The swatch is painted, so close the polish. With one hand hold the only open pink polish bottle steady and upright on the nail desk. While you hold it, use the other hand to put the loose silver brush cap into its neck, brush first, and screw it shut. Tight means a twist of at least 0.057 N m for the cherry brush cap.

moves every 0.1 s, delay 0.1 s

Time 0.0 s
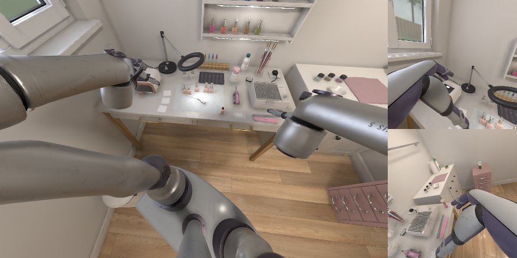C559 R589596323502560580598516485106t516488636i528615637m505616638r482616634 L452588372536567565569529433106t517512636i528385637m506384638r482384634

hold
Lm500501500
Lm500519500r501510502
Lm500542495r504541499
Lm500565476r506569479
Li500501500m500560461r505570459
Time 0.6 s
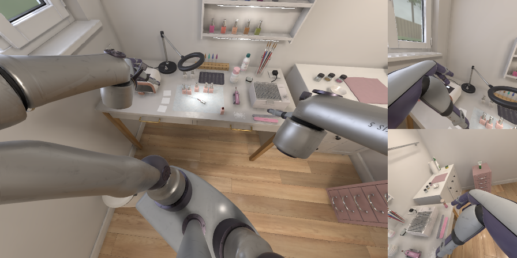C559 R589596323502560580598516485106t516488636i528615637m506616638r482616634 L452588372536567565569529433090t517512636i528385637m505426633r486423633

Lr503543463
hold
Lm500504494r500505490
Li500501500r500504491
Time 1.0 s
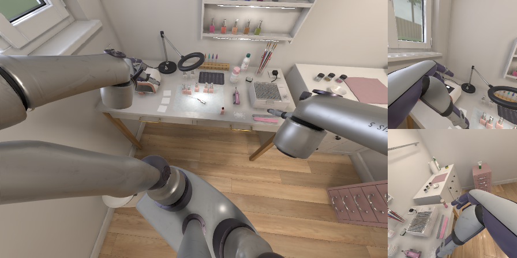C559 R589596323502560580598516485106t516488636i528615637m506616638r482616634 L452588372536567565569529433071t517512636i528386637m505463599r489467596

L505505502500501502500t500494501i499509501
L513512506499502504500t500489501i499514501
L523520511498503507500t500487501i499514501
L530526514498504510500t500488500i499512500
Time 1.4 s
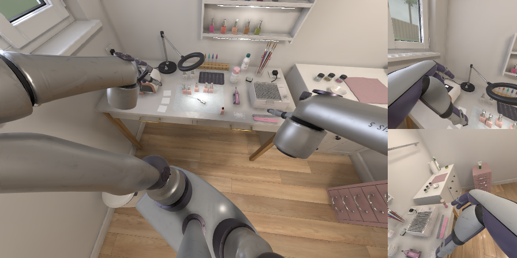C559 R589596323502559580598516485106t516488636i528615637m506616638r482616634 L457593374533570563565532431055t517502637i527399638m505464599r489470588

L536531516498506512500t500489500i499511500
L538532516497507513500t500488500i499510500
L540534517497507515500t500488500i499511500
L538533517497507515500t500489500i499511500
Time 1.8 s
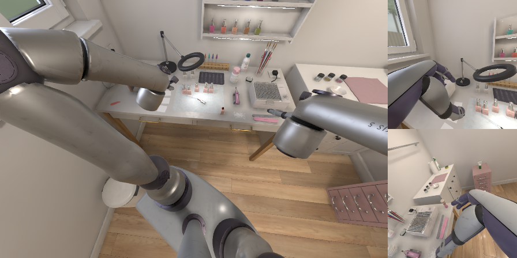C559 R589596323503559580598516485106t516488636i528615637m506616638r482616634 L473607381524579557550540424034t517488637i526412639m505464599r489470588

L539535517497507516500t500490500i499512500
L539535517497508516500t500491500i500506500
L540535517497509517500t500491500i500506500
L539535517496509519500t500498499i499507498m500500499r500500499
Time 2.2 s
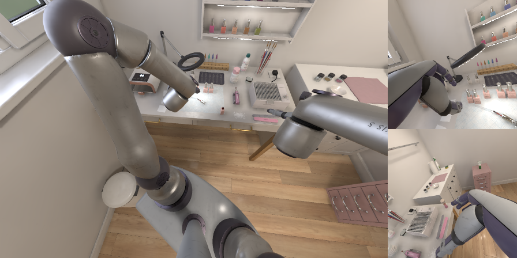C559 R589596323503560580598516485106t516488636i528615637m506616638r482616634 L490623388509586551529547416017t517477637i525422639m505464599r489470588

L539535516496509521500t501486497i498520495m500501496r500501496
L539536516496510522500t500498500i500501500m500499500r500499500
L538535515495512523500t500490498i499507498m500501499r500500499
L535533514495512525500t499504501i501490502m500500502r500499502
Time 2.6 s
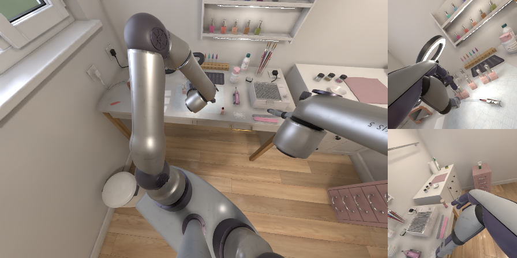C559 R589596323503560580598516485106t516488636i528615637m505616638r482616634 L506639395487588545499545411006t517470636i524432637m506464597r489469587

L529529512495512525500m500500501
L525527510494513526500i501492502
L519521507495512524500
L514516504496511521500
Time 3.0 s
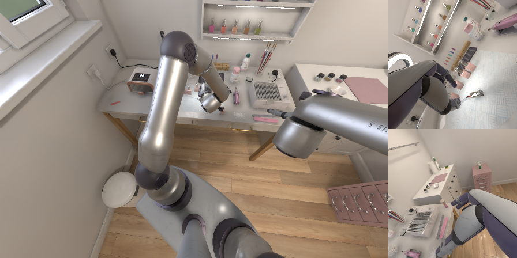C559 R589596323503560580598516485106t516488636i528615637m506616638r482616634 L516650399461582543468531411011t516472636i525425638m505464598r489469588

L508511502496509518500
L504507501497506513500
L502503500499504507500
L500501500
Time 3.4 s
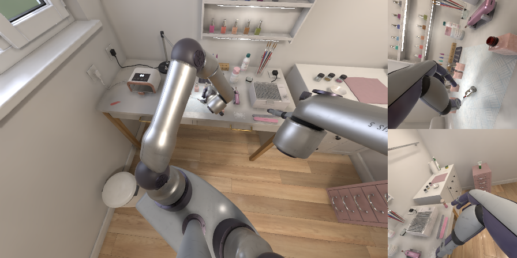C559 R589596323502560580598516485106t516488636i528615637m506616638r482616634 L518653400449574544454520414012t516473636i525425638m506464598r489469588

L500500500500500500500
hold
L500500500
hold
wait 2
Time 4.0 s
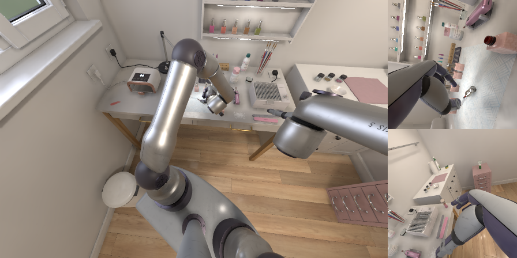C559 R589596323502560580598516485106t516488636i528615637m506616638r482616634 L518653400449574544454520414012t516473636i525425638m505464598r489469588

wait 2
L500504502
L500509504
L500513505
L499514505500501500500
L499516505
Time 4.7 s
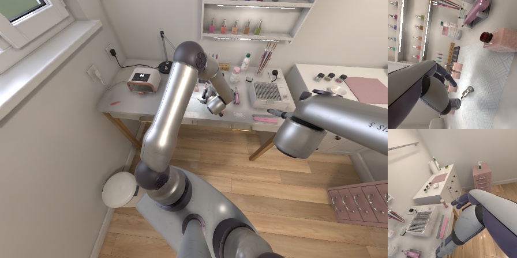C559 R589596323502560580598516485106t516488636i528615637m506616638r482616634 L517659402450574544453519414012t516473636i525425638m506464598r489469588

L500516504
L500513502
L500508501
L500505501
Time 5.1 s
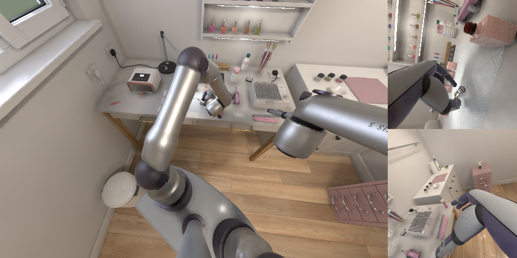C559 R589596323502560580598516485106t516488636i528615637m505616638r482616634 L517664403450574544453520414012t516473636i525425638m506464598r489469588

L500502500
hold
hold
Lt501500501
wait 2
Lt501501500
hold
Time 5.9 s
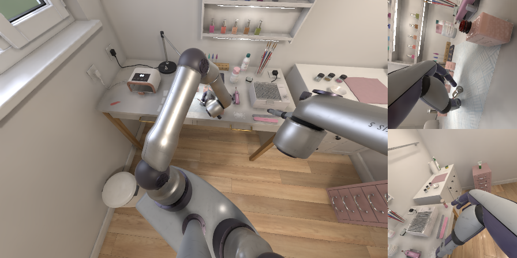C559 R589596323502560580598516485106t516488636i528615637m506616638r482616634 L517665403450574544453519414012t516472637i525425638m506464598r489469588

Lt501497500i500502500
L500501500t501495500i500505500
L500502500
L500503500t501495500i500505500
L500503500t501495500i500505500
Li500505500
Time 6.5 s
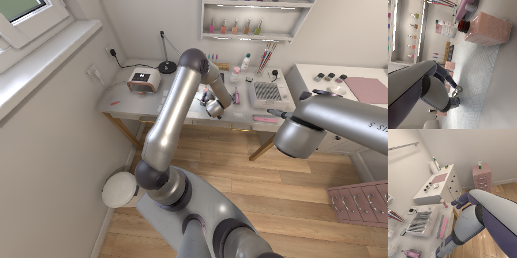C559 R589596323502559580598516485106t516488636i528615637m505616638r482616634 L517665403450574544453519414004t515467637i524431638m506464598r489469588

L500502501t502495500i499505500
Lt502495500i499505500
Lt502494500i499505500
Lt504487496i499512495m500501498r500501499
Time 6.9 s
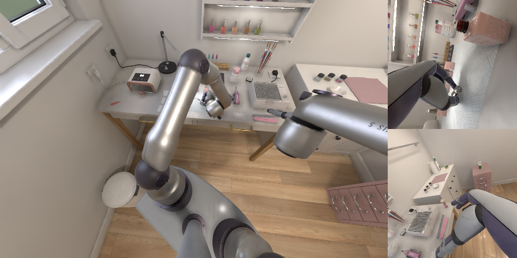C559 R589596323502559580598516485106t516488636i528615637m505616638r482616634 L517665403450574544453519414000t514465637i524436639m506463599r489469588

Lt505473489i498525487m500502495r500502495
Lt507460481i497535478
Rr500499500 Lt507461482i497533480m500502495r500501495
Rr501486502 Li497533480m500502495r500501495
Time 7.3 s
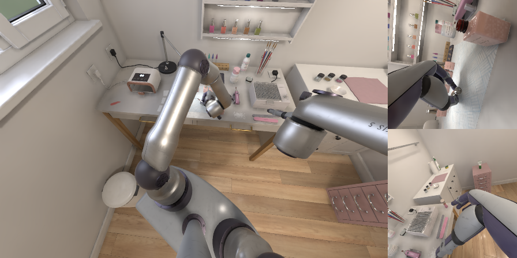C559 R589596323502560580598516485106t516488636i528615637m506616638r482616634 L517665403450574544453520414000t511463636i523439637m505463596r489471583

Rr504452496 Lt510462482i497532481m500502495r500501495
Rr506428474 Lt511462482m500502495r500501495
Rr505433455 Lm500502495r500501495
Rr503463465 Lm500502495r500501495
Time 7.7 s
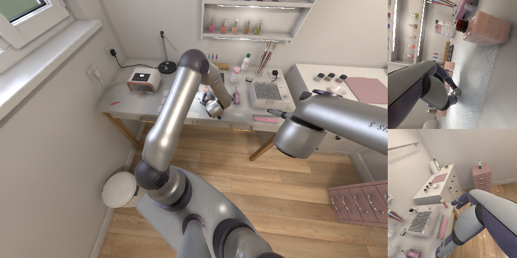C559 R589596323502559580598516485106t516488636i528615637m505616638r488556623 L517666403450574544453520414000t511462636i523439637m505462594r489472578

Lm500502495r500500495
Rr500496490
R500501500t500502501i500498501m500498500 L500500500500500499500t513463483m500502495r500500497
R497506501498497501500t500507501i499493501m500492500 L499498500500498496500
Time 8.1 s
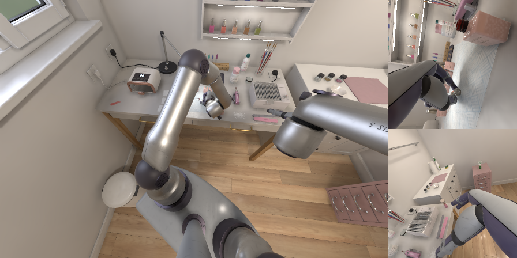C559 R589596323502559580598516485106t517488636i528615637m506616638r489532592 L517666403450574544453520414000t510462636i523439637m506462593r489472572

R494512502495494503500t500512501i499489501m500488500 L499494500501495492500t513465484i498531482m500502495r500500498
R491519503492490504500t500512501i499489500m500488500 L501488499501491488500t512472489i498525488r500500498
R488524504491487505500i499490499m500488500 L503485498501489485500t512479493i499518492
R486528505491485507500i499491499m500488500 L505484496502487482500t512482495i499515494m500502495
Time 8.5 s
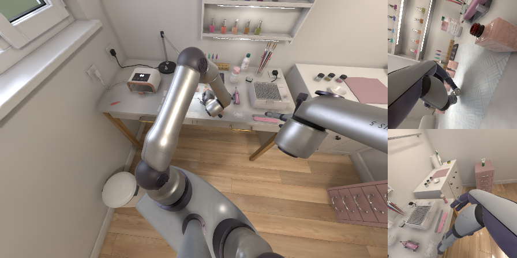C559 R584605324488567573598521497083t517502639i527601638m506602638r489531588 L518661403459582540468528409000t511462636i523438638m505462591r489472570

R485530506491484507500t500503498i499489500m500488500 L506483494502486481500m500501495
R485530507492483507500t500508499i499495500m500495500 L508483493502486481500t509482494m500501495
R484530508494483508500t500510500i499494500m500495500 L509483492502486481500t506482494m500501496r500500501
R484531509496482508500t500502500i500499500m500499500 L511483490502486481500
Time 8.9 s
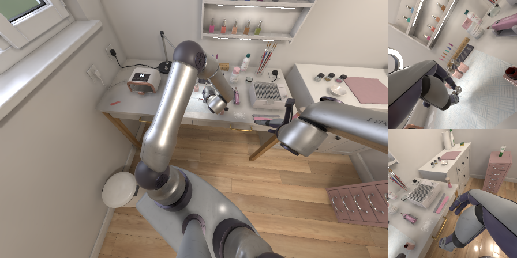C559 R578617327467573560594530515069t517507637i526592638m506592638r489531588 L522655400474589536494536407000t515463637i523437638m505464585r489473569

R483531510497482508500t500507500i499494500m500493499r500499498 L512483489502486481500m500502497
R484531511499482507500t500500499i500498500m500498500r500499500 L514484488502486481500
R483530512502483507500t500504500i500498500 L513485488502487481500
R482529513504483507500t500508500i500496500m500497500r500500499 L514486488502487481500m500502497
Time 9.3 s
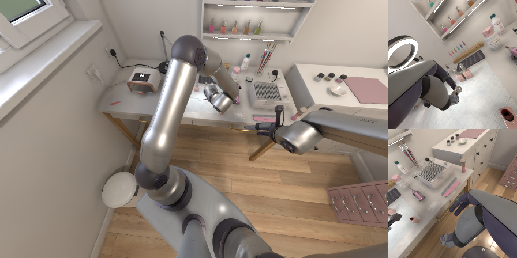C559 R568632331442568545581542541060t517512637i526588638m506587638r489530588 L529647394496593536528536411000t515463637i523437638m505466582r489472570

R481528513506484506500t501520498i499490499m500491498r500499496 L514487487502486482500
R483524512507487505500t500502500i500499500m500500499r500501500 L513490489501488484500
R487518510507491503500t500495500i500504500m500504500 L509493492501491488500t505478492i498521490m500501498
R490516510507492501500t499490501 L508494493501492489500t505482494i499517492
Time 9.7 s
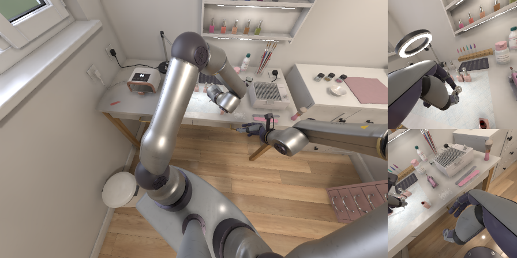C559 R560641336430561537568543559044t517523636i525583638m505583637r489530586 L534643390510591539550529418000t515463637i523437638m505467580r489472570

R488517512509492501500m500503501r500500501 L509494492501492488500
R484520516512491500500 L511493490501489484500
R481521519515490498500 L512493489501487482500
R480520519517491496500 L512494490502487481500
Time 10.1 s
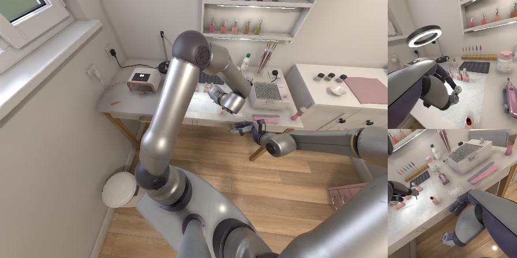C559 R553650343425555536558530575057t517515637i526588638m505588638r489531588 L540639385525586545570516430000t514462637i524437638m506468579r489472570

R481518519517493494500 L511495490502486481500
R484514517515495492500 L508498491502486481500
R486510514513497492500 L507500493502487481500
R490507510509498494500 L504502495501488483500
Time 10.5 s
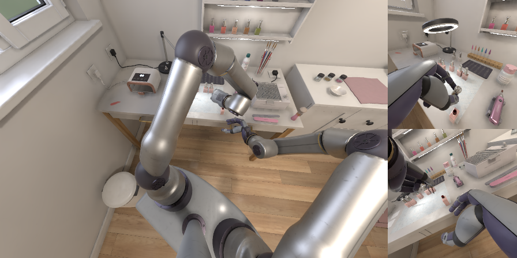C559 R546656351428555542553506584057t517515637i526588638m505588638r489531588 L545638382538575555584495447000t514462637i524437638m505468579r489472570

R495504506505499497500 L502502497501490487500
R498501503 L501502498501493490500
L501502499501496494500
hold
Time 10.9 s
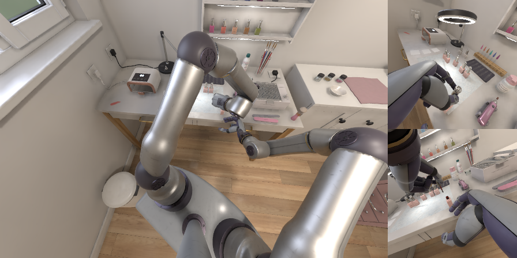C559 R545657352429555544553500585057t517515637i526588638m505588638r489531588 L545638381543567561588483457000t514462637i524437638m506468579r489472570

hold
hold
hold
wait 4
R503501505501498500500t500504500i500496500m500496500
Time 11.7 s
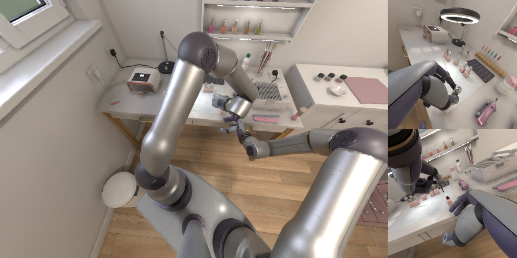C559 R545657352429555544553500585057t517515637i526588638m506588638r489531588 L545638381543567561588483457000t514462637i524437638m505468579r489472570

R508501512501496500500t500510499m500495499r500500499
R512502518500494500500t500503500i500498500m500498500r500500501
R515502522500493500500t500507499i500496499m500496499r500500499
R517502524500492500500t500497500i500499500m500500501r500500501
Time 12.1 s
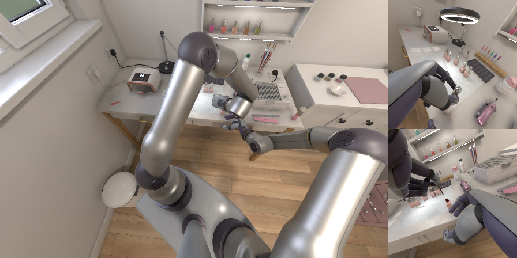C559 R550658361424554537544500590045t517522636i525584637m506583637r489531588 L545638381543567561588483457000t514462637i524437638m505468579r489472570

R517503525500491499500 L500500500500500499500
R515503527500489499500 Lt505483494i499517493
R512502527500488499500
R510501527500487499500
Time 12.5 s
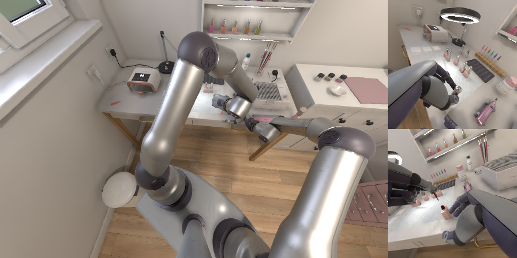C559 R555659371420554525529499596049t516519636i525584638m505584638r489531589 L546638381543567561588482457000t514463636i523437638m505468579r489472570

R507501527500485499500
R501502526499484499500
R494502522499485499500
R487502516500491500500
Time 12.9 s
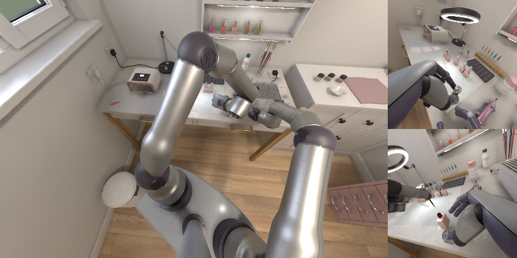C559 R555660380416555504505500600049t516519636i525584638m506584638r489531589 L545638381543567561588482457000t514463636i523437638m506468579r489472570

R482503511
R484502506
R488501503
R494500501
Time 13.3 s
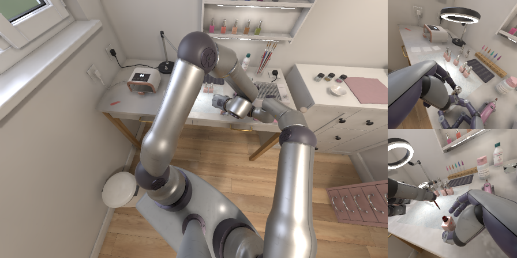C559 R549661383416554503503500600049t516519636i525584638m505584638r489531589 L546638381543567561588482457000t514463636i523437638m506468579r489472570

hold
hold
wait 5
Lt504483494
R500500499t500505500i500495500m500494499 L500501499
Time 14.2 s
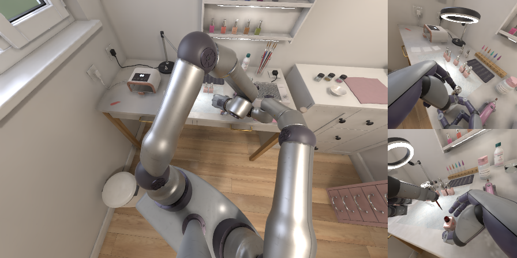C559 R548661383416554503503499600049t516519636i525584638m506584638r489531589 L545638381543567561588482457000t514463636i523437638m506468579r489472570

R500500498t500510500i499490500m500488499 L500502499
R501500498t500503500i500499500m500498499r500500499 L501503499
R501500497t501515498i500494499m500493498r500499496 L502504498499500501500
Rt500501500i500497500m500497500r500500499 L502505498
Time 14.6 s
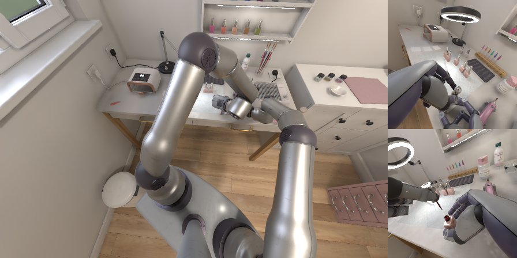C559 R548661383416554503503499600037t517525637i525578638m505578637r489531588 L546639381543567560588482457000t513462636i523437638m506468579r489472570

Rt500502501m500497501r500500501 L501505498
Rt499495501i500500501m500503501 L501504498
Rt501513497i500495499m500496498r500500499 L501503498
Rt503529491i499486496m500486495r500498495
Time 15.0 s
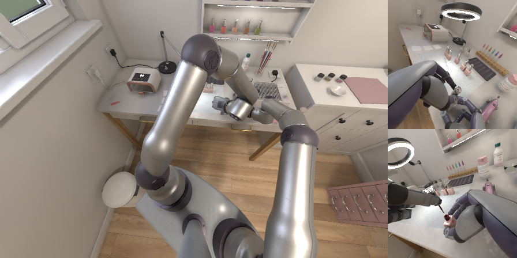C559 R548661382416554503503499600032t516527637i525575638m506576638r489530588 L546641380543567560588482457000t513462636i523437638m506468579r489472570

Rt504535487i499482494m500482493 L500501500
Rt503530489m500484494r500499495
Rt502527491i499485496m500486495r500499495
Rt502524492i499486496m500488495r500499495
